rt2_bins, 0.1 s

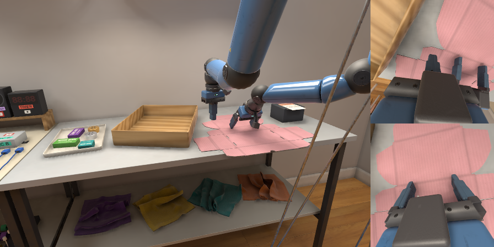R 602 52 761, 63 4 -77, 7 -100 0, 94. L 593 198 812, 0 0 -100, 23 -97 0, 0. Base. Camera -321 458 1121, 93 -13 -34, -15 -99 -3

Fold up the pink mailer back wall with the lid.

0 128 128 128 128 128 128 0 128 128 128 128 128 128 254 128 128 128
